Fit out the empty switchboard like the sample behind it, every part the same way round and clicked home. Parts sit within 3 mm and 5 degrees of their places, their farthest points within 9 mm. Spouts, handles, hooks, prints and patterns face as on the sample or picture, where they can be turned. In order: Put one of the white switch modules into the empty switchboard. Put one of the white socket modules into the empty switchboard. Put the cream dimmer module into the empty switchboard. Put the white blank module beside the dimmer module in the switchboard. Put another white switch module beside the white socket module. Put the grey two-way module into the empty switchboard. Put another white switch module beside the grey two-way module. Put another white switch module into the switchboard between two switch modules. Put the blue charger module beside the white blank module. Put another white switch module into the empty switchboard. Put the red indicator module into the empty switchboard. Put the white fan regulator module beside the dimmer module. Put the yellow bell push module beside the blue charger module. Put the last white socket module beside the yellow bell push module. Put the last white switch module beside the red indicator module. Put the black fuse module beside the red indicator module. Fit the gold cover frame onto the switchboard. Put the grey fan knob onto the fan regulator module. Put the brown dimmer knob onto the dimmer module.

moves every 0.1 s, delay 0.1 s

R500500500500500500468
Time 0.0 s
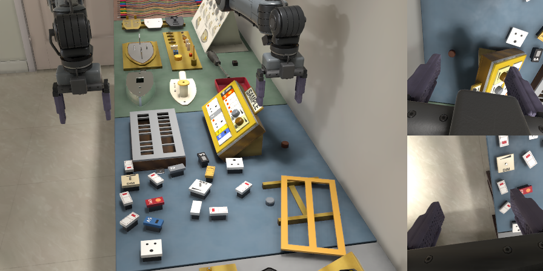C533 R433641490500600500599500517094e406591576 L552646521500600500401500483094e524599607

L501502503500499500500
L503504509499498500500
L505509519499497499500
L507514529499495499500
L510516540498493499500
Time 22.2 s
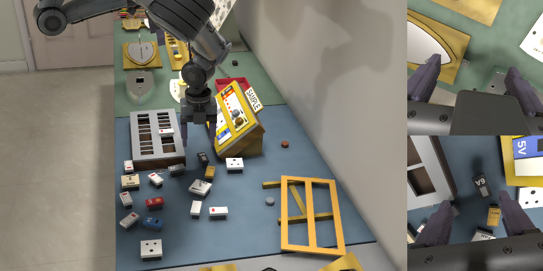C533 R502678518499600500600501509065e493565459 L459661676507599516536512407094e375626631

R546509489500503500500
R539509499500502499500
R529509502
R518508502500501500500
R510506502
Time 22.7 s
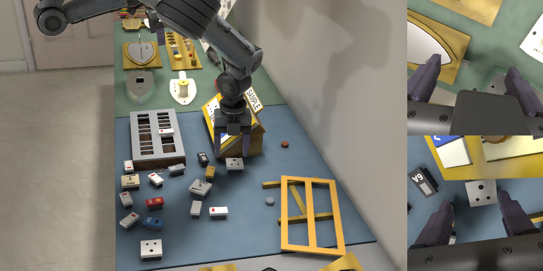C533 R523683514500600500600500505065e496565462 L459661676507599516536512407094e375626631

R504503501
R501501500
hold
hold
R500506500
R500512500
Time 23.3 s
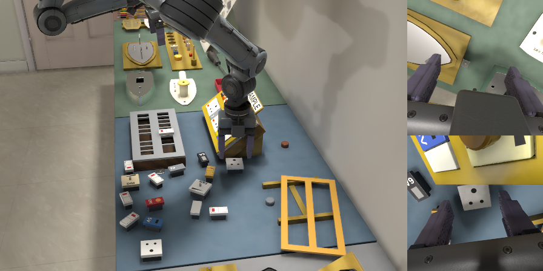C533 R525684514500600500600500504065e497566464 L459661676507599516536512407094e375626631

R499515500
R500514500
R500510500
R500505500
hold
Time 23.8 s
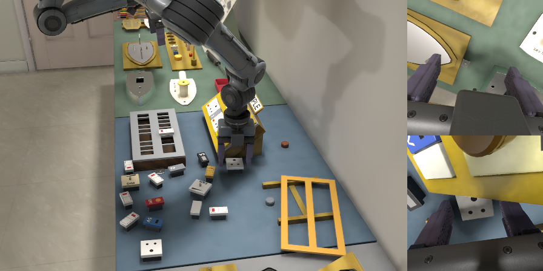C533 R524691514500600500600500504065e498570467 L459661676507599516536512407094e375626631

hold
R500500500500500500469
hold
hold
hold
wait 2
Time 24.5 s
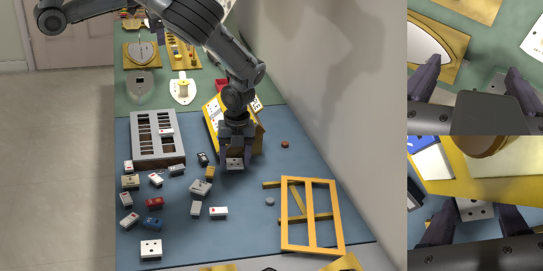C533 R524691514500600500600500504049e498570467 L459661676507599516536512407094e375626631

hold
hold
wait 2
R500494500
R499486499
R494475498500502500500
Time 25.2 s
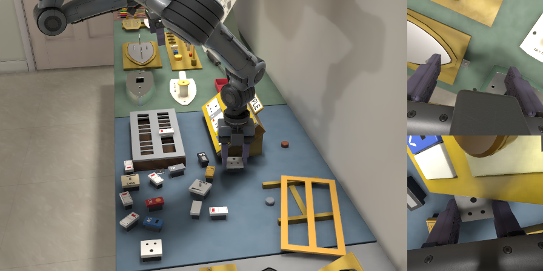C533 R524689514500600500600500504045e498569467 L459661676507599516536512407094e375626631

R484467499500506500500
R466472500500513500500e487486480
R450483503500519501500e486493483
R446491516500525501500
R449496528500528500500
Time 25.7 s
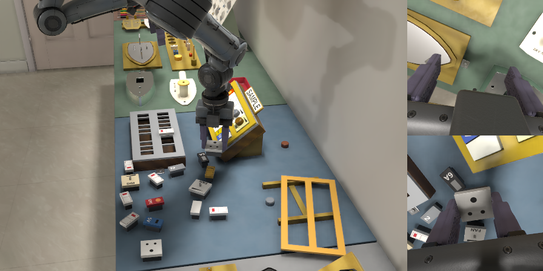C533 R507676515500600500598500480045e492563457 L459661676507599516536512407094e375626631

R454498536500530500500
R457499539500531501500
R459500541500532501500
R461500542500532500500
R461500542500531500500e517527549
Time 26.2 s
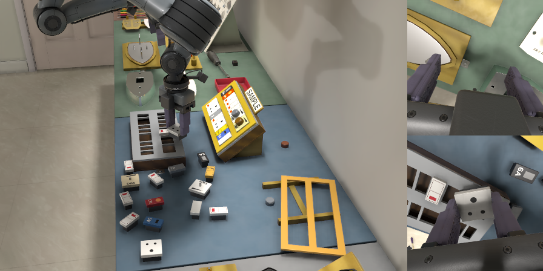C533 R482675536500600500571500429045e497573467 L459661676507599516536512407094e375626631

R461500543500530501500e516526556
R462500542500528501500e517518565
R464500540500524500500e517507572
R470502533499519500500e513501567
R477504525499514501500e504503550
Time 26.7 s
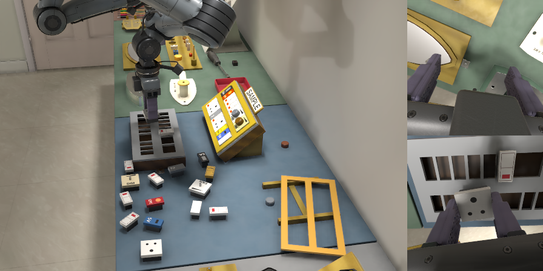C533 R461675559500600501527501404045e506584500 L459661676507599516536513407094e375625631

R486506515500508500500e499506527
R493506507500504500500
R498504502
hold
R500500500
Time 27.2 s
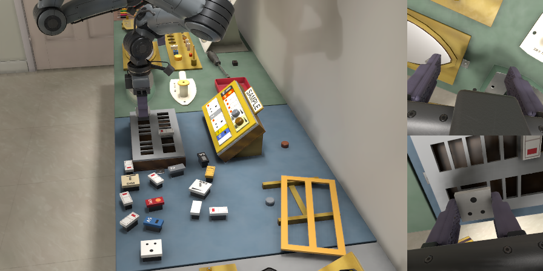C533 R456678564500600500516500401045e506586515 L459661676507599516536512407094e375626631

hold
hold
R499503500
R499506499
R500508499
R501508500
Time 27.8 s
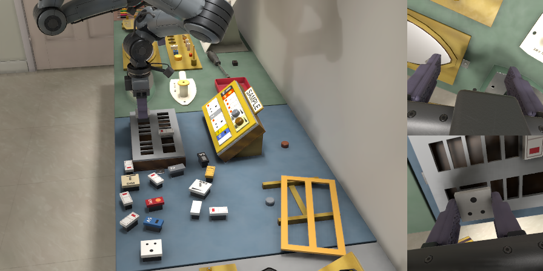C533 R456680564499600500517500401045e506587515 L459661676507599516536512407094e375626631

R500505500
R499502500
R499505500
R500510500
R499511499
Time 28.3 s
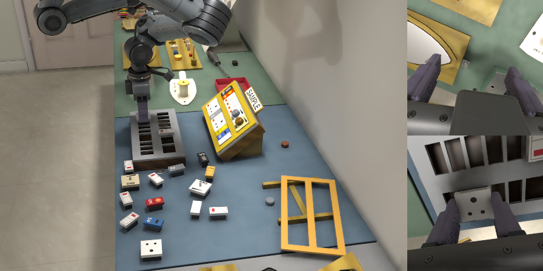C533 R456683564500600500517500401045e505589514 L459661676507599516536512407094e375626631

R499509499
R499508499
R498508498
hold
hold
R499505499
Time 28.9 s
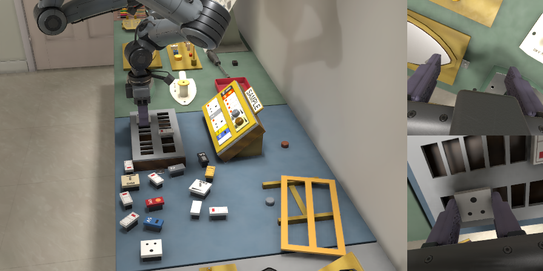C533 R456686564500600500517500401045e504590513 L459661676507599516536512407094e375625631

R499503499500500500510
R499502500
hold
hold
hold
hold
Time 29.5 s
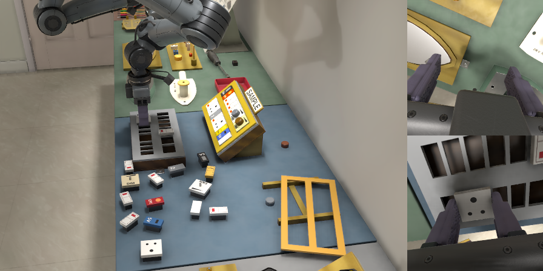C533 R456686564500600500517500401052e504590513 L459661676507599516536512407094e375626631

hold
hold
R500494500
R500487498
R500482489
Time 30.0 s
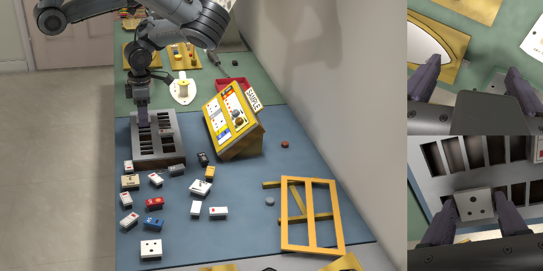C533 R456685564500600500517500401055e504590513 L459661676507599516536512407094e375626631

R500480477
R500489458500499501500
R499500444e496487439
R498505437499499500500e489485429
R498505437e478480421
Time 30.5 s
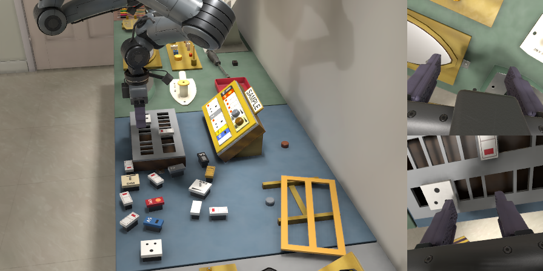C533 R456679547499600501517501402055e505584495 L459661676507599516536512407094e375626631

R498505437500499500500e466473416
R499505437e456467418
R499504441500499500500e449466429
R498504447501498500500e439470438
R499504455e439477453
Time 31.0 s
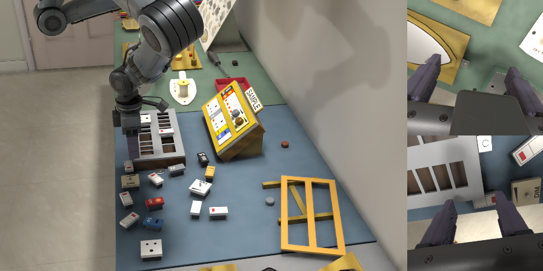C533 R455681515499600500519500402055e485569453 L459661676507599515536512407094e375625630

R499504463e451482468
R501504475e470488483
R501505486e486495493
R500503494e496498498
R500501499e500501501
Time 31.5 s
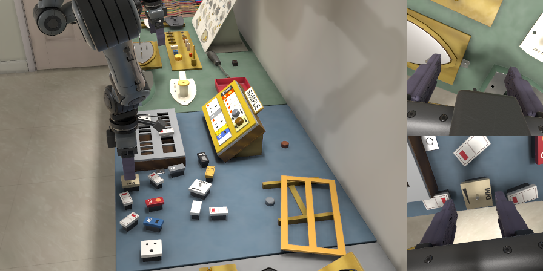C533 R454684495499600501520501402055e463560437 L459661676507599516536512407094e375626631

Re499501500
hold
hold
R501506500
R501512500
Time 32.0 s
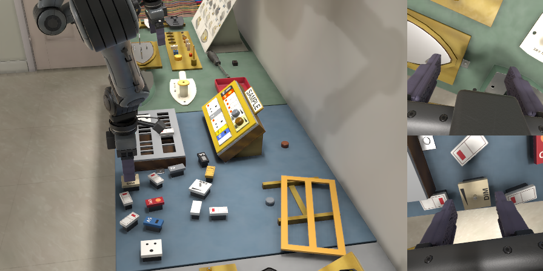C533 R454684494499600501520501402055e463560437 L459661676507599516536512407094e375625631

R500515501e505512505
R499514500e502512504
R499510500e500508502
R501505500e500504501
Re500502501
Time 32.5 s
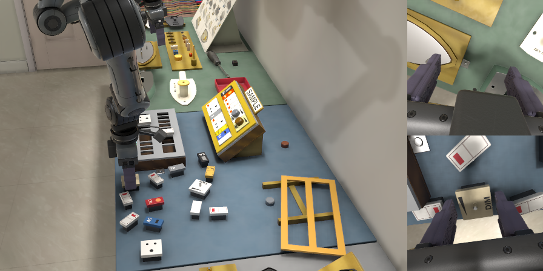C533 R454691494500600501520501402055e465565439 L459661676507599516536512407094e375626631

R500500500
hold
R500500500500500500476
R500500500
hold
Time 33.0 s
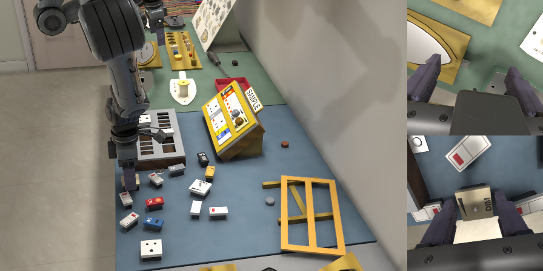C533 R454691494500600501520501402055e465566439 L459661676507599516536512407094e375626631

hold
hold
hold
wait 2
R500494500
R501486501500501500500e490492494
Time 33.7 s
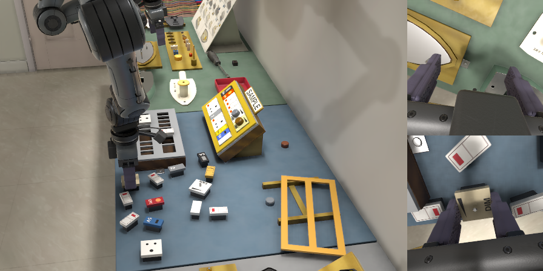C533 R454691494500600501520501402043e465566439 L459661676507599516536512407094e375626631

R506478507500508500500e490491494
R510473514500516500500
R516478522499527500500
R520486526499536500500
R520493527500540500500
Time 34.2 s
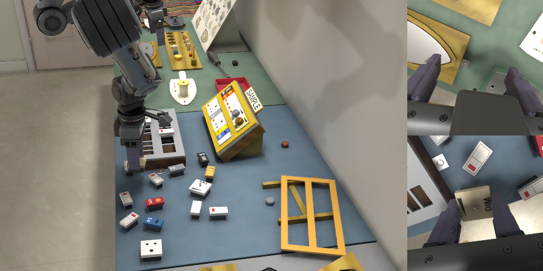C533 R460679502500600500488500401043e464563438 L459661676507599516536512407094e375626631

R519497525500542500500
R518499524500543501500e526516521
R518499525500542501500e526515522
R518499525500540500500e523515523
R517500524499537500500
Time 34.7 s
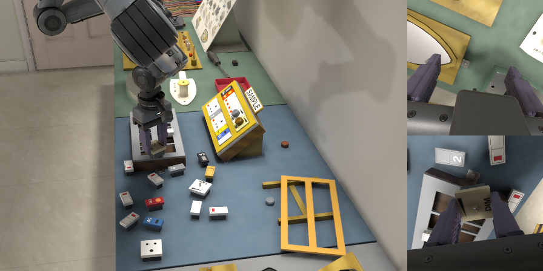C533 R470678515500600501425500433043e477571447 L459661676507599516536512407094e375626631

R515500522500531500500
R514500519500524500500
R509501513500516500500
R506503508500509500500
R503502503500504500500
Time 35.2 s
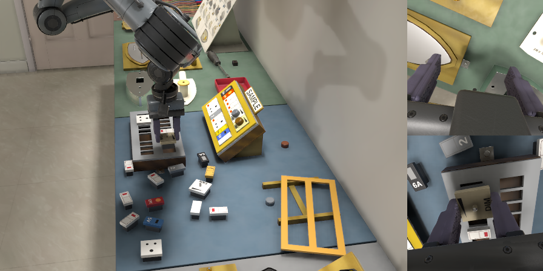C533 R477678526500600500402500480043e486578457 L459661676507599516536512407094e375625631

hold
hold
R500503500
R500506500500501500500
R500508500
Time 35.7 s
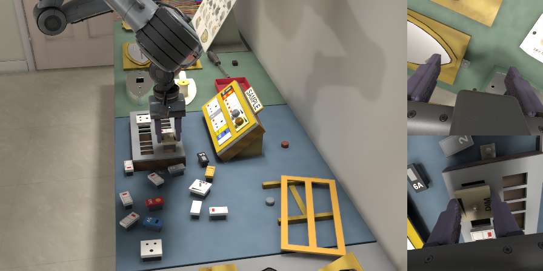C533 R478679527500600500401500483043e486579458 L459661676507599516536512407094e375625631

R500508500
R500509500
R500511500
R500511500
R500510500
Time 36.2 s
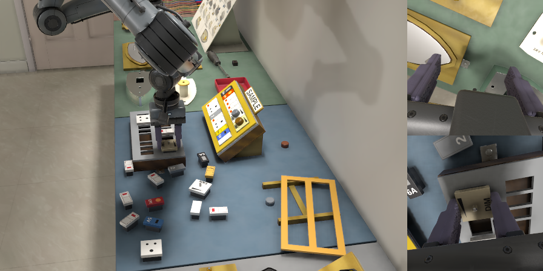C533 R478685526500600500401500484043e486581459 L459661676507599516536512407094e375625631

R499508500
R498508500
R498509500
hold
hold
R499506500
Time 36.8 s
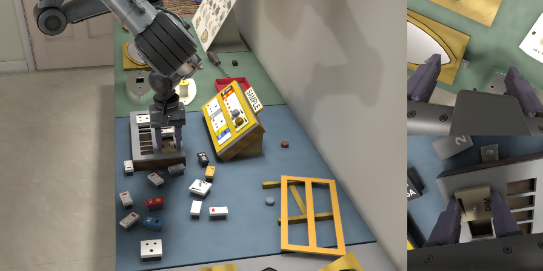C533 R478686526500600500401501484043e485582459 L459661676507599516536512407094e375625631

R500503501500500501510
hold
hold
hold
hold
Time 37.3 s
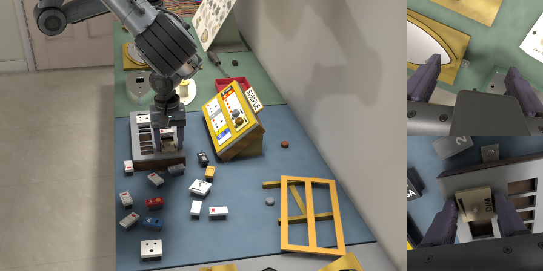C533 R478686527500600500401500484053e485582459 L459661676507599516536512407094e375626631

hold
R500495500
R501490497500499500509
R505488485500493500500e497483487
R510489471500486500500
R514494458500478500500
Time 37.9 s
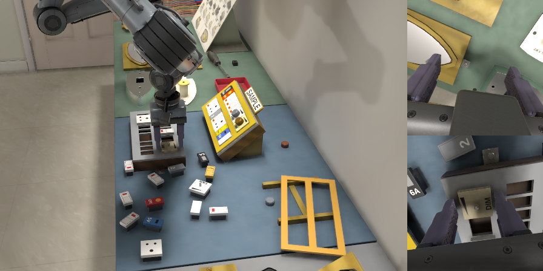C533 R479683525500600500402500482053e485578457 L459661676507599516536512407094e375625631

R515499452500471500500
R516501451500467500500
R517502452500465500500
R517502452500464500500
R516502452500465500500
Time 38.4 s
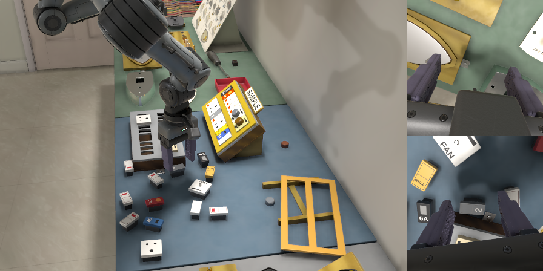C533 R488682498500600500427500431062e472564442 L459661676507599516536512407094e375625631

R515502454500468500500
R515502456500471500500
R513503462500477500500
R511503470500483500500
R507503481500490500500
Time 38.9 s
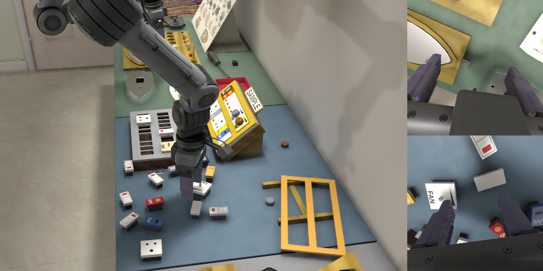C533 R496683474499600500476500403062e463557436 L459661676507599516536512407094e375625631

R503503489500495499500
R501503495
hold
hold
hold
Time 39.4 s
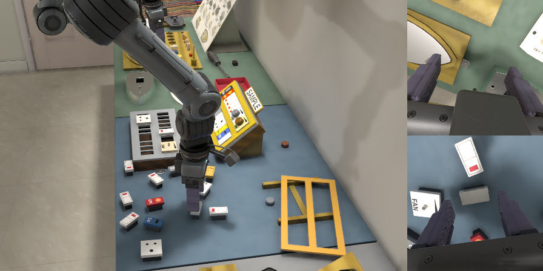C533 R498684468500600500486500401062e462557436 L459661676507599516536512407094e375625631

R500505500
R500511500
R500514501
R501514501
R500510500
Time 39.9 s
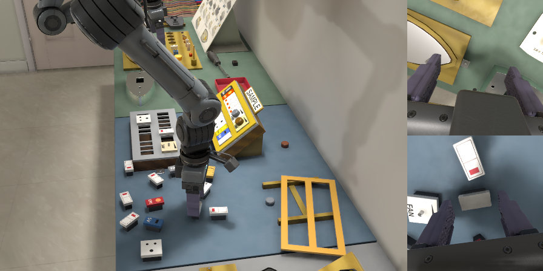C533 R499689468500600500486500401062e464559437 L459661676507599516536512407094e375625631

R500505500
R500502500
hold
hold
R500499500500500500469
hold
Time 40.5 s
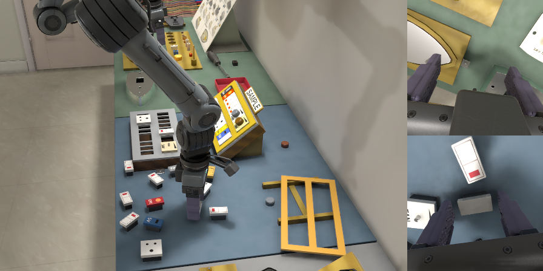C533 R498691468500600500486500401062e466561438 L459661676507599516536512407094e375625631

hold
hold
hold
hold
hold
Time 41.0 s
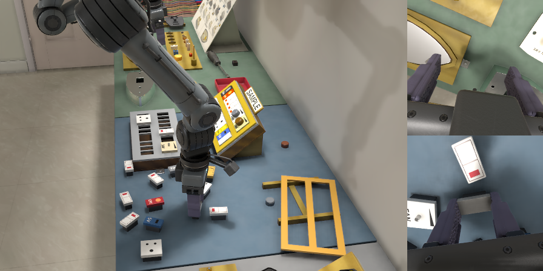C533 R498691468500600500486500401043e466561438 L459661676507599516536512407094e375625631

hold
R500494500
R499487502500501500500
R494479511500505500500
R487474522500511501500
R479477534500520501500
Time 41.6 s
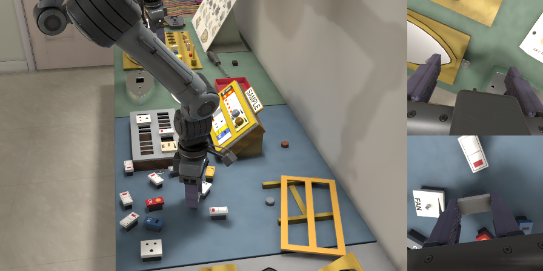C533 R497685470500600500483500402043e463558436 L459661676507599516536512407094e375625631

R473484542500527500500
R470491546500532500500
R470495546500535500500e516510508
R470498544500536500500e519514510
R471499543500536500500
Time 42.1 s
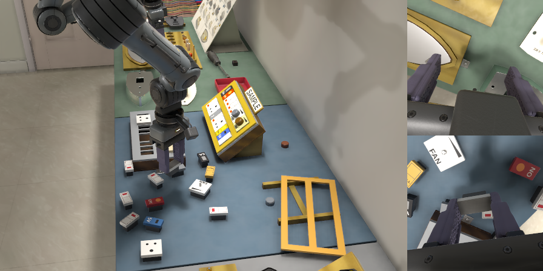C533 R481677495501600500430500428043e465559437 L459661676507599516536512407094e375625631

R469500543501534501500
R472500542501530501500
R476501535500524501500
R481502528500517500500
R487503519500511500500
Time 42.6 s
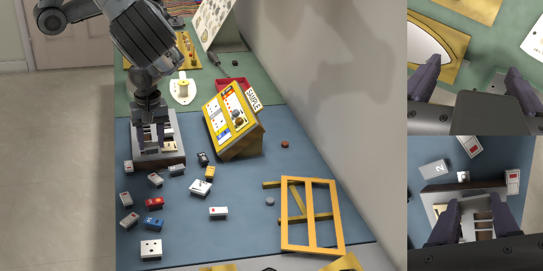C533 R466677517500600501403500476043e476572447 L459661676507599516536512407094e375626631

R492503510500506500500
R497502504e506503507
Re505499504
hold
hold
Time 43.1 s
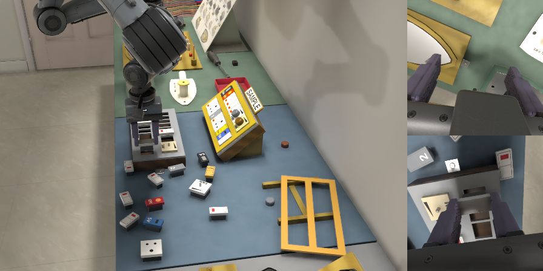C533 R463678521500600500401500483043e481577453 L459661676507599516536512407094e375626631

R500503499
R500506499
R500507500
R500508500
R500509500
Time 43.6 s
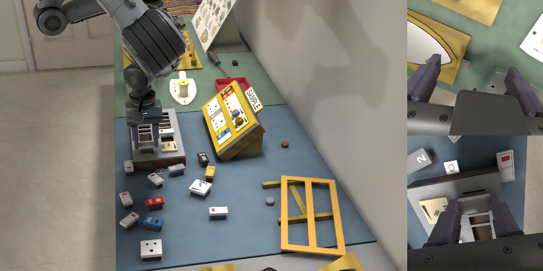C533 R463681521500600500401500483043e480578453 L459661676507599516536512407094e375626631

R500510500
R500511499
R499511500
R499510499
R498509499
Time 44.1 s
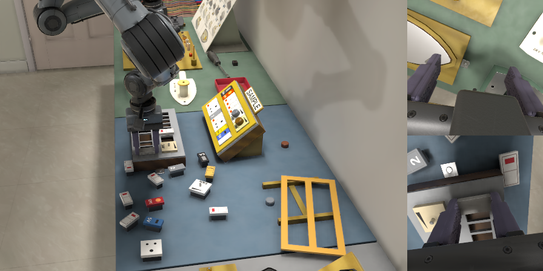C533 R463686521500600501401500483043e480580453 L459661676507599516536512407094e375626631

hold
hold
hold
R499505500
R500502500500500501510
hold
